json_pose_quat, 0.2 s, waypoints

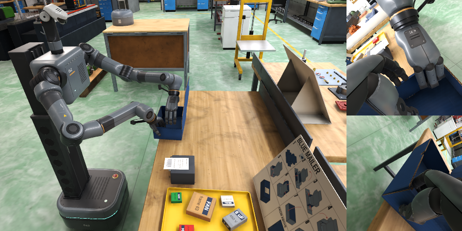R 572 -93 42, 30 -11 -95, 8 99 -9, 4, tips 16 48 121, 25 68 124, 6 68 124, -14 67 120. L 631 -38 113, -3 0 -100, 3 100 0, 55, tips 17 -11 124, 27 -82 125, 6 -83 125, -16 -83 121. Base. Camera 763 -1159 843, -8 84 -53, 100 8 -4
{"right": {"position": [0.572, -0.093, 0.042], "rotation": [0.152, 0.032, 0.987, -0.051], "gripper": 0.004, "thumb": [0.016, 0.048, 0.121], "index": [0.025, 0.068, 0.124], "middle": [0.006, 0.068, 0.124], "ring": [-0.014, 0.067, 0.120]}, "left": {"position": [0.631, -0.038, 0.113], "rotation": [0.017, -0.017, -1.000, -0.001], "gripper": 0.055, "thumb": [0.017, -0.011, 0.124], "index": [0.027, -0.082, 0.125], "middle": [0.006, -0.083, 0.125], "ring": [-0.016, -0.083, 0.121]}, "base": [0.000, 0.000, 0.000]}

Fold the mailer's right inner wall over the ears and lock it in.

{"right": {"position": [0.572, -0.094, 0.039], "rotation": [0.151, 0.033, 0.987, -0.053], "gripper": 0.000, "thumb": [0.020, 0.068, 0.111], "index": [0.025, 0.055, 0.120], "middle": [0.006, 0.059, 0.121], "ring": [-0.014, 0.061, 0.118]}, "left": {"position": [0.632, -0.041, 0.107], "rotation": [0.018, -0.024, -1.000, -0.001], "gripper": 0.056, "thumb": [0.017, -0.010, 0.124], "index": [0.027, -0.083, 0.125]}}
